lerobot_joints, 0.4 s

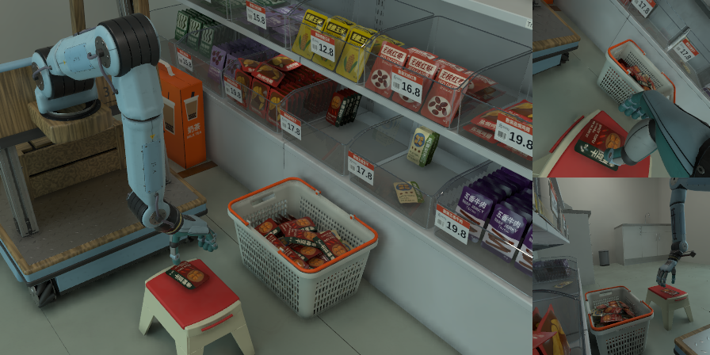R joints 0 59 2 129 -89 -36 -13, 644 60 248, 0 1 -100, -17 99 1, 70, tips 15 4 124, 21 89 126, 4 89 125, -13 90 122, -28 92 108. Torso joints 187. Camera 1766 -551 1290, -67 51 -54, 60 80 1
{"j1.pos": 0.5, "j2.pos": 58.7, "j3.pos": 1.8, "j4.pos": 128.7, "j5.pos": -89.2, "j6.pos": -35.7, "j7.pos": -12.5, "grip.pos": 73, "thumb_x.pos": 14.7, "thumb_y.pos": 4.4, "thumb_z.pos": 124.1, "index_x.pos": 21.3, "index_y.pos": 89.1, "index_z.pos": 125.6, "middle_x.pos": 4.1, "middle_y.pos": 89.0, "middle_z.pos": 125.1, "ring_x.pos": -12.7, "ring_y.pos": 89.8, "ring_z.pos": 121.9, "little_x.pos": -27.9, "little_y.pos": 91.8, "little_z.pos": 108.2, "t1.pos": 186.5}

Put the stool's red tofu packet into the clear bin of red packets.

{"j1.pos": 0.7, "j2.pos": 62.5, "j3.pos": 1.6, "j4.pos": 126.2, "j5.pos": -88.4, "j6.pos": -35.7, "j7.pos": -14.6, "grip.pos": 72, "thumb_x.pos": 14.8, "thumb_y.pos": 4.4, "thumb_z.pos": 124.1, "index_x.pos": 21.2, "index_y.pos": 88.7, "index_z.pos": 125.6, "middle_x.pos": 4.1, "middle_y.pos": 89.2, "middle_z.pos": 125.1, "ring_x.pos": -12.6, "ring_y.pos": 89.3, "ring_z.pos": 121.9, "little_x.pos": -27.2, "little_y.pos": 90.9, "little_z.pos": 108.1, "t1.pos": 186.5}
